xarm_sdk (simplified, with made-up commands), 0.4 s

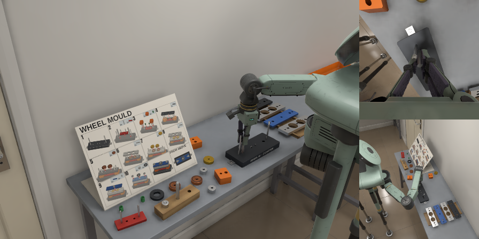R 571 -19 89, 0 0 -100, 93 -36 0, 9. Base. Camera -231 863 865, 71 -50 -50, -57 -82 0
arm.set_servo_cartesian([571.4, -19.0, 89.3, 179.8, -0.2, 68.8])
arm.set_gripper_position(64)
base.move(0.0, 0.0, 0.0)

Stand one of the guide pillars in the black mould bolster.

arm.set_servo_cartesian([571.3, -19.0, 83.2, 179.7, -0.3, 68.8])
arm.set_gripper_position(0)
